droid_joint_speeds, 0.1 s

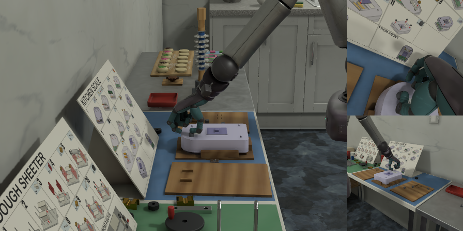R joints -39 36 -14 106 -57 10 83, 545 214 60, 0 0 -100, 100 2 0, 12, tips 16 28 103, 17 66 108, 7 43 74, -10 40 66, -22 39 59. Torso joints 638. Base. Camera 60 1636 641, 33 -89 -33, -94 -34 -2

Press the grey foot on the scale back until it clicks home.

[-0.01, 0.03, -0.01, -0.02, -0.01, -0.01, 0.03, 0.88, 0.000, 0.000, 0.000, 0.000, 0.000, 0.000, 0.000, 0.000, 0.000, 0.000, 0.000, 0.000, 0.000, 0.000, 0.000, -0.001, 0.000, 0.000, 0.00]
